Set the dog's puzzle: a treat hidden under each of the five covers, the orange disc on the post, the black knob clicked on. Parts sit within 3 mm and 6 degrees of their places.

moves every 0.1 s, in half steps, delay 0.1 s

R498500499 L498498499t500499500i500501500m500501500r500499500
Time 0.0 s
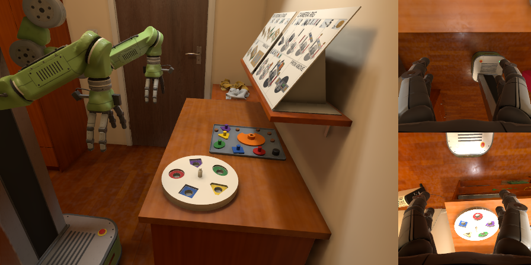C527 R434586404500600500511500599126t518426647i518574647m482574647r482426647e365550381 L453586505500600500489500401126t518574647i518426647m482426647r482574647e384548481

R502500492500504500500 L504496505500498496500t500494500i500506500m500506500r500494500
R509498480500512500500 L513492514499496490500t500488500i500512500m500512500r500488500
R520498459500520500500e514506496 L526488519499494481500t500489500i500512500m500512500r500488500e504502505
R530500437500528500500 L541486520498494474500t500491500i500511500m500511500r500489500
R532500417500530500500 L549484522498494470500t500494500i500511500m500511500r500489500
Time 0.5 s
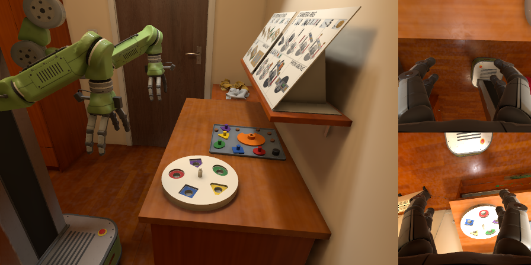C527 R437586397500600500522500598126t518426647i518574647m482574647r482426647e367550380 L458585508510600499492500400107t518562647i518439647m482439647r482561647e385549482

R526498407501530498500 L554480523499496465500t500495500i500511500m500511500r500489500
R517498402498528499500 L553476524499496465500t500495500i500511500m500511500r500489500
R510498403498526499500 L549472522499496465500t500493500i500511500m500511500r500489500
R501498402498526499500 L548468521500496466500t500492500i500511500m500511500r500489500
R493498400498526499500 L547466523501496464500t500491500i500512500m500512500r500488500
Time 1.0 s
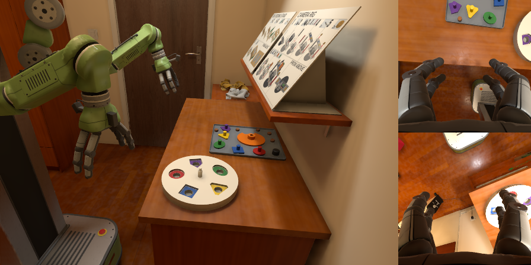C527 R443586372500600501548499588126t518426647i518574647m482574647r482426647e371550376 L474579514540592498496499400082t518552647i518454647m482454647r482546647e387555485

R486498401498526499500 L544462524500496463500t500491500i500512500m500512500r500488500
R478500402498526499500 L541458525499496465500t500491500i500512500m500512500r500488500
R473500408498528499500 L538454527500494466500t500492500i500512500m500512500r500488500
R470500417497530501500 L535450528500494466500t500490500i500511500m500511500r500489500
R471498436497528501500 L529450530500494466500t500488500i500506500m500506500r500494500
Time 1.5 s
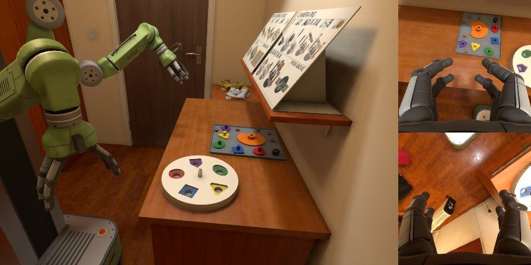C527 R438586345500600501569499573126t518426647i518574647m482574647r482426647e370549371 L487567522567574500501500400051t518539647i518472647m482472647r482528647e387558488

R479498459498520499500 L524448531502494467500t500488500i500505500m500505500r500495500
R488498480500510500500 L513456530503494474500t500494499i500502499m500502499r500498499
R495500493499504502500 L503468529502494480500t500487495i500522492m500522492r500478492
L498482520t500497500i500501500m500501500r500499500
Re503516499 L498494508500498496500t500492498i500510497m500510497r500490497e512526511
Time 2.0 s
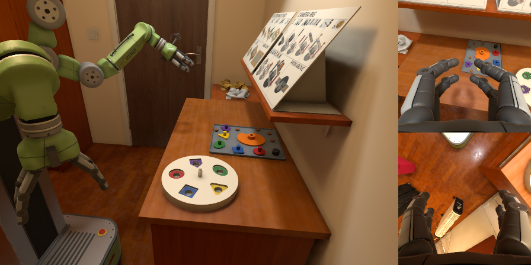C527 R435586337500600500578500563126t518426647i518574647m482574647r482426647e370549369 L492555530582557505506500400019t518522644i518486644m482486644r482514644e387560490

Lt500501502i500490503m500490503r500510503
hold
hold
Lt500501501i500496501m500496501r500504501
R496498498
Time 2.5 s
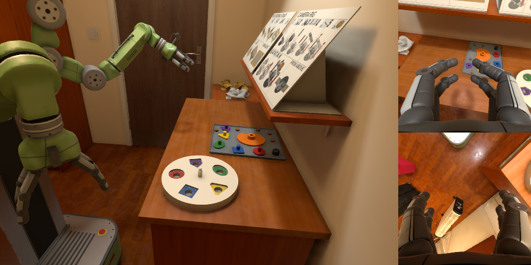C527 R435586337500600500578500563126t518426647i518574647m482574647r482426647e370550369 L492555530583556505506500400026t518522646i518479646m482479646r482521646e388564491

R496498498 L495496497
hold
hold
hold
L497498501 B500503496
B502512487
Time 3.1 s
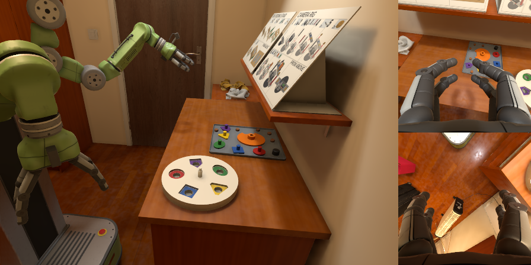C527 R435586337500600500578500563126t518426647i518574647m482574647r482426647e370550369 L492555530583556505506500400027t518522647i518478646m482478646r482522646e388564491

R497498501 B504524475
B505535463
R502496513498500499500 B507544453
B509551445
B510556440
